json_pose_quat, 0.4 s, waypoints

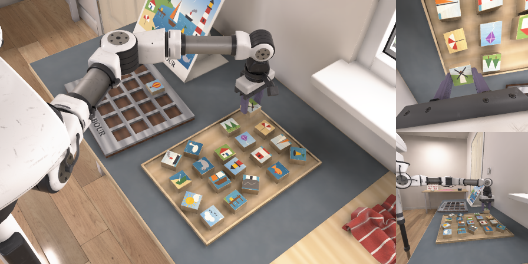R 852 -57 66, 0 0 -100, -100 9 0, 44. Base. Camera 100 -552 982, 47 44 -76, 71 -71 3
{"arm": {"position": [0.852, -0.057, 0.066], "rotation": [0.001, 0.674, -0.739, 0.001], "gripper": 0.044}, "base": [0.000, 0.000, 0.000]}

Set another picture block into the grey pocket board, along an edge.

{"arm": {"position": [0.807, 0.060, 0.086], "rotation": [0.002, 0.809, -0.588, 0.002], "gripper": 0.034}}
